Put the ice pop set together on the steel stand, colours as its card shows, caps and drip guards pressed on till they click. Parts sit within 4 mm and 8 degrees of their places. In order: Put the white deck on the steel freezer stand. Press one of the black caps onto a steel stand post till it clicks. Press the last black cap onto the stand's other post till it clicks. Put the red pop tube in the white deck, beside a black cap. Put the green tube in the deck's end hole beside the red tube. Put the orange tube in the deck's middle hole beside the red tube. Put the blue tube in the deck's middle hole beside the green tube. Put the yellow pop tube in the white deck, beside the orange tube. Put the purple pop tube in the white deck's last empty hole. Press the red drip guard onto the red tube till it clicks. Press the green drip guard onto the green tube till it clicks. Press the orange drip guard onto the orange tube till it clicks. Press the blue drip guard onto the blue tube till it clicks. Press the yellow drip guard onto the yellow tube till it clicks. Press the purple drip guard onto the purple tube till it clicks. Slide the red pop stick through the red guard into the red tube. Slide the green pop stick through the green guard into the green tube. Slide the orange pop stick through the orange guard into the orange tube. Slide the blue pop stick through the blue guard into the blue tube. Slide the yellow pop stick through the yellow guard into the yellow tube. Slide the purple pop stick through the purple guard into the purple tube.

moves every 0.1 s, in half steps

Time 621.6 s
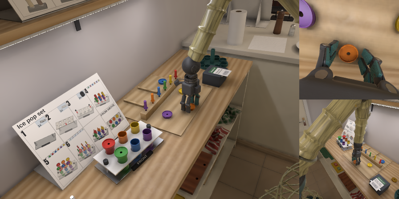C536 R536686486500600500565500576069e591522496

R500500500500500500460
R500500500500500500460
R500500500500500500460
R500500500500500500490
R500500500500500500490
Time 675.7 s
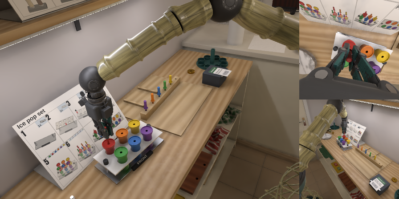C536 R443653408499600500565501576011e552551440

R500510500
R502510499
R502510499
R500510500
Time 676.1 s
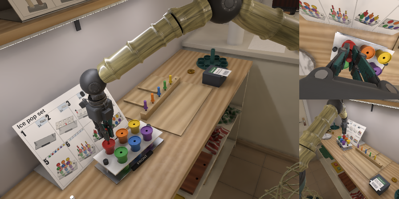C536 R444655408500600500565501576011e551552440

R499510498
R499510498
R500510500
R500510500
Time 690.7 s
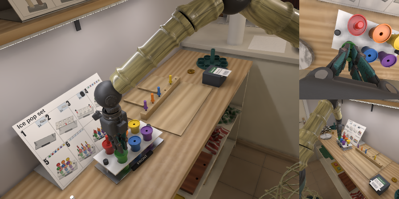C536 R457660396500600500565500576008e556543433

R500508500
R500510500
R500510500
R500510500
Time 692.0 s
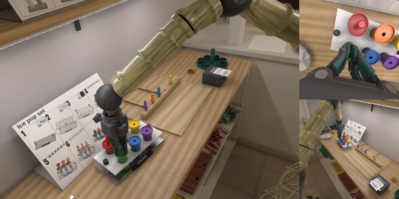C536 R457663396500600500565500576008e555545433

hold
hold
hold
hold
hold
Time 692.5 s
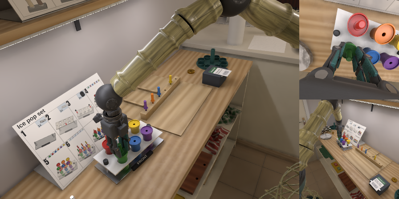C536 R457663396500600500565500576032e555545433

R500478500
R502456499
R503434501
R505426509
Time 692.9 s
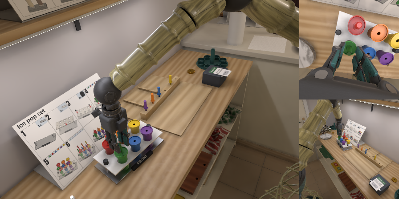C536 R458655396500600500565500576032e558540433

R508418530
R517418553
R527440579e535452561
R534470603
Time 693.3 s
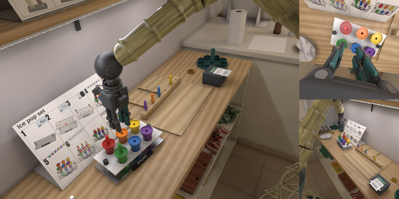C536 R461638407499600500565500576032e565529441

R536498615
R536508615
R538514614e527482575
R537512613502500499503e528486576
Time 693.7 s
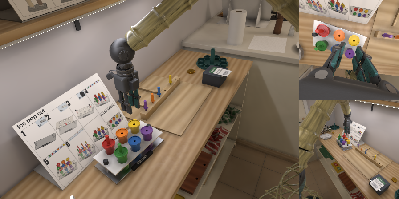C536 R469639432499600500565501576032e572523457

R538514614502500499503
R538516614500500500503
R538516614
R537514613
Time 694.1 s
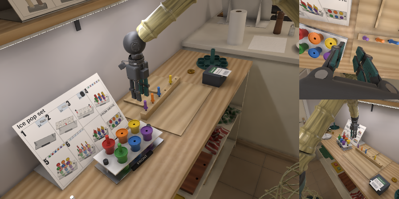C536 R477643457499600499565501576035e579521473

R537516608e526502566
R533520601e524506562
R528522585502500499500e518510552
R524522569
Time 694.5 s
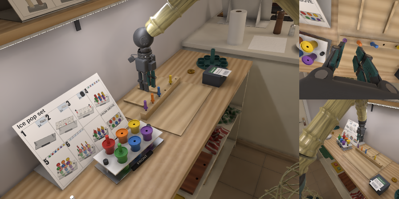C536 R484647480499600499565501576035e585522487

R516522548
R512520532
R507516521
R504514511
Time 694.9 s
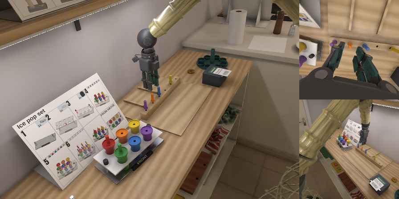C536 R487652488500600500565500576035e586524492

R501512506
R501508502
R500504500
hold
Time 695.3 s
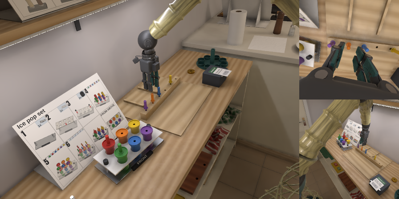C536 R487653489500600500565500576035e585525492

hold
R502516499
R501534497
R501550497
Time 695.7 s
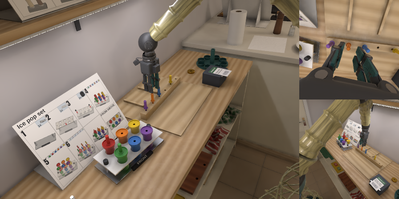C536 R488657489500600500565500576035e583526492

R500554500
R500550500e479526507
R501542497
R500530500
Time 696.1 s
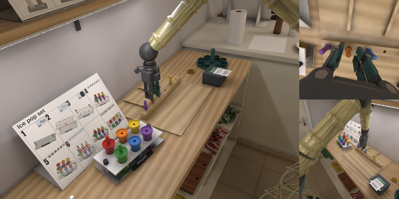C536 R487668489500600500565500576035e579531493

R500520500
R499508498
hold
R502500499
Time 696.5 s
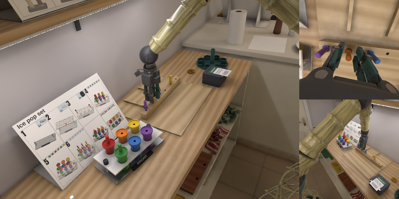C536 R487671489500600500565500576035e578533493

R502500499500500500465
hold
hold
hold
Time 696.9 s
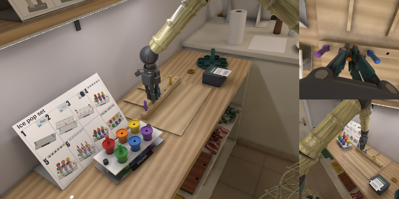C536 R488671489500600500565500576008e578533493

hold
hold
hold
hold
R500478500
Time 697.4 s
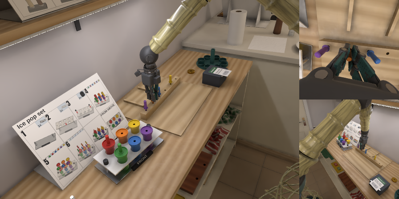C536 R488671489500600500565500576008e578533493

R500456500
R502436499
R501424497
R500408493e536460495
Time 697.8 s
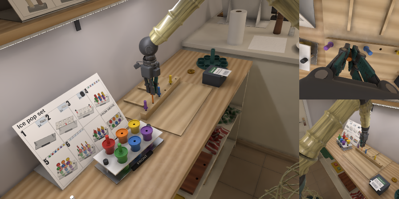C536 R488658489499600500565500576008e583526492

R501402481e539458491
R502416451e528460472
R499440418e511466455
R481470398e485482442
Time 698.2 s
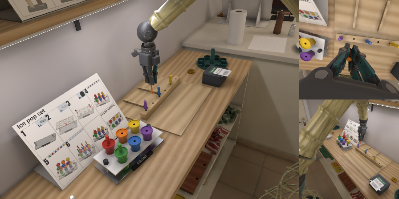C536 R488640479499600500565500576008e589517486

R461492391e463502436
R448502394e453516435
R441500398e451522438
R437498398
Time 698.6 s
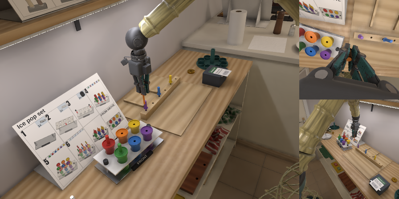C536 R477639455500600500565499576008e580520472

R436500401
R436504405
R440506412
R448508426e461538456
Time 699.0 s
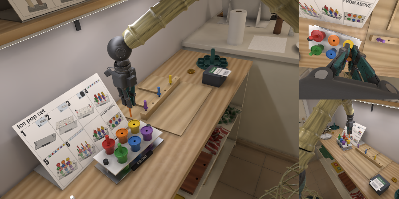C536 R465640437501600500565499576008e569527457

R459510441
R471510457
R480512470
R486510480
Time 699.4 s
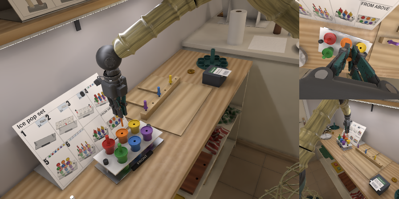C536 R457642424500600500565500576008e563534450

R492510486
R496510493
R498508497
R500504500
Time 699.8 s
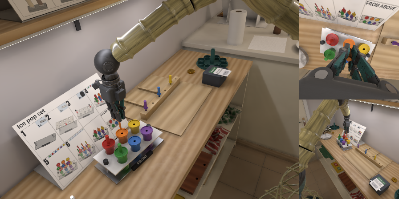C536 R455644422500600500565500576008e561536449

hold
hold
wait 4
R502502499
R502506499
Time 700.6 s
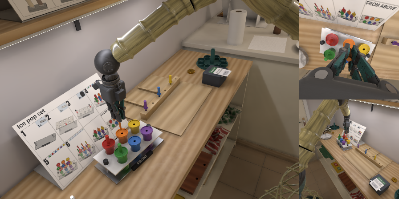C536 R455645422500600500565500576008e561536449

R501510497
R499510498
R500510500
R500510500
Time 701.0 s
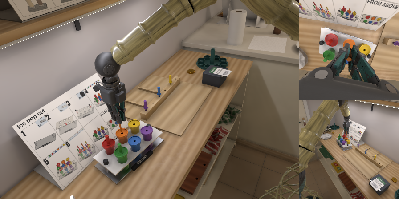C536 R455647422500600500565500576008e561536448

R502510499
R502510499
R500512500
R500512500
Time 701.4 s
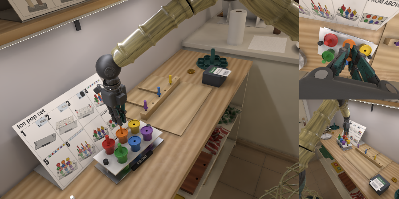C536 R455650422500600500565500576008e560537448

R500510500
R500508500
R500508500
R500510500
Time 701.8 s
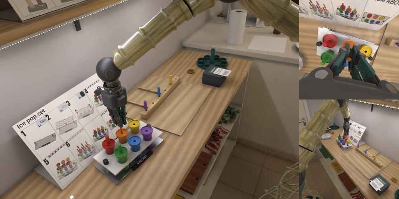C536 R455652422500600500565500576008e559539448

R502510499
R502510499
R500510500
R499510498
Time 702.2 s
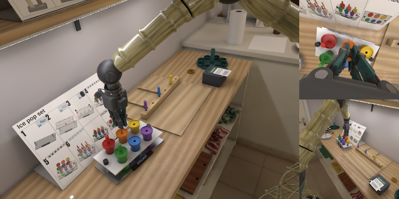C536 R456654422500600500565500576008e559539448

R499510498
R500512500
R500512500
R502510499
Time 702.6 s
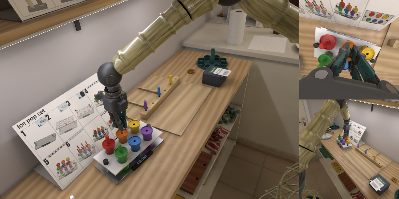C536 R455657422500600500565500576008e558541448

R502510499
R500510500
R500510500
R500510500
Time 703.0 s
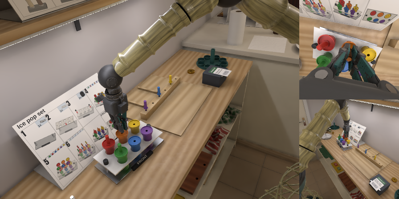C536 R455659422500600500565500576008e557542448

R500510500
R500510500
R500510500e495508507
R500510500
